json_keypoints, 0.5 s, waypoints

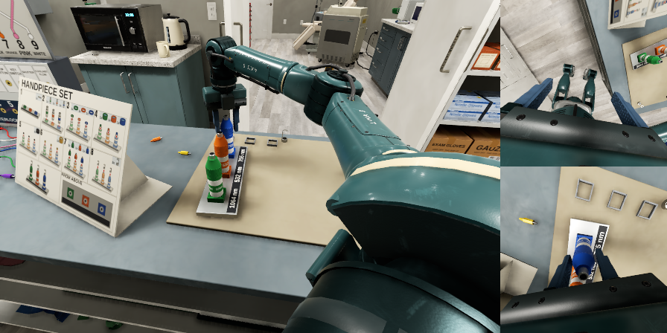R 556 -462 122, 0 0 -100, -48 -88 0, 44. L 352 7 401, 0 0 -100, 0 -100 0, 110. Base. Head -47 38. Camera 88 -63 455, 54 -58 -62, -73 -68 0
{"right": {"points": [555.1, -462.3, 242.4, 571.0, -434.2, 122.5, 540.2, -490.0, 122.3]}, "left": {"points": [352.4, 7.2, 521.2, 352.5, -57.9, 401.2, 352.4, 72.1, 401.2]}, "base": [0.0, 0.0, 0.000], "head": [-0.819, 0.664]}

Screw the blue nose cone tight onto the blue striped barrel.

{"right": {"points": [555.4, -461.7, 242.0, 566.4, -441.9, 122.0, 545.1, -481.2, 121.9]}, "base": [0.1, 0.0, 0.000]}
